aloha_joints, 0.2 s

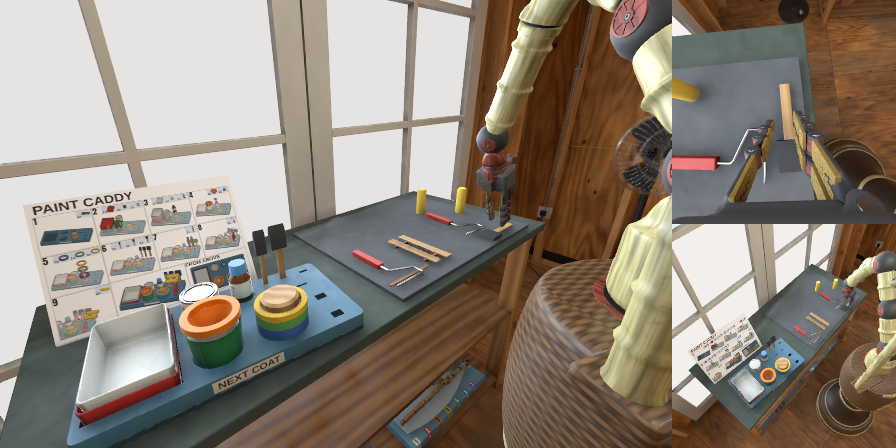R joints 15 40 -2 115 -54 23 -73, 591 -234 909, 13 -36 -93, -95 -32 -1, 31. Torso joints 264. Base. Camera -153 516 1278, 89 -24 -38, -27 -96 -4
[0.253, 0.692, -0.029, 2.007, -0.943, 0.398, -1.279, 0.24, 0.264, 0.000, 0.000, 0.000]

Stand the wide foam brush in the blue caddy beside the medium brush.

[0.260, 0.702, 0.003, 2.010, -1.047, 0.359, -1.207, 0.24, 0.264, 0.000, 0.000, 0.000]
